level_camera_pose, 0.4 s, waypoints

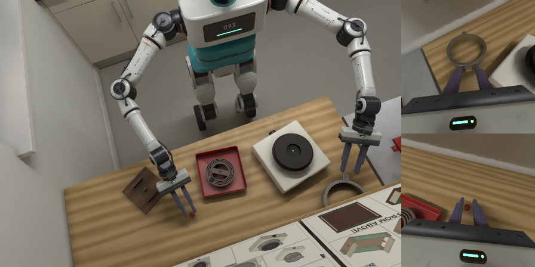R -163 1128 109, 37 58 -73, -89 1 -45, 26. L 469 1106 259, -12 69 -72, -99 0 16, 40. Base. Camera 1181, -10 93 36, 99 10 0
R459782277537558427411501455026 L617776315488569428401500516040 B500500500

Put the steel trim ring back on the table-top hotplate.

L617788310489570429401500516040
